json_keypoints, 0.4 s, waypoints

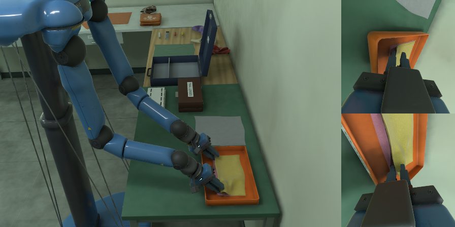R 591 -284 33, 71 0 -71, 71 0 71, 15. L 592 -83 31, 71 1 -71, 71 0 71, 15. Base. Camera 453 -1264 1070, -4 83 -56, 100 1 -5
{"right": {"points": [506.1, -284.2, 117.7, 578.6, -284.1, 20.5, 603.3, -284.0, 45.2]}, "left": {"points": [506.9, -83.5, 116.3, 604.1, -82.8, 43.7, 579.3, -82.8, 19.0]}, "base": [0.0, 0.0, 0.000]}

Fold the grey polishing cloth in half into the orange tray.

{"right": {"points": [482.0, -272.8, 198.2, 542.5, -273.3, 93.1, 570.0, -273.4, 114.7]}, "left": {"points": [484.0, -71.2, 197.0, 571.8, -71.6, 113.3, 544.2, -71.4, 91.7]}}
